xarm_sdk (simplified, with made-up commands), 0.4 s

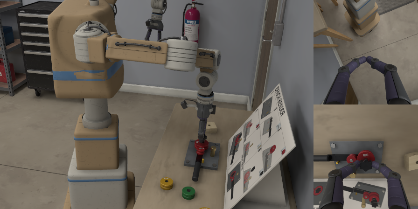R 428 -236 927, 0 1 -100, 33 94 1, 25, tips 0 -20 145, 0 21 146. L 280 465 1067, -15 -20 -97, -82 58 1, 0, tips 0 8 145, 0 -5 146. Base. Camera 165 -1342 1599, 7 90 -43, 100 -7 1
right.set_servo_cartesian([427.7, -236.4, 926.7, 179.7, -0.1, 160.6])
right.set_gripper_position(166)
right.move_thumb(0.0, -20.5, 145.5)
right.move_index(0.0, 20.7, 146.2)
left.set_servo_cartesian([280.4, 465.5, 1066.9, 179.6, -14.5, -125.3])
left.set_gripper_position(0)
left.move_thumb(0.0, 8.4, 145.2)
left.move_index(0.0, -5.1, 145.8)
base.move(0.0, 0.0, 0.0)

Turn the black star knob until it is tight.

right.set_servo_cartesian([428.2, -236.2, 926.4, 180.0, -0.2, 112.4])
right.set_gripper_position(63)
right.move_thumb(0.0, 0.1, 136.8)
right.move_index(0.0, -7.5, 133.0)
left.set_servo_cartesian([279.6, 466.1, 1065.0, 179.5, -14.4, -125.2])
left.move_thumb(0.0, 6.1, 144.0)
left.move_index(0.0, -1.7, 144.4)
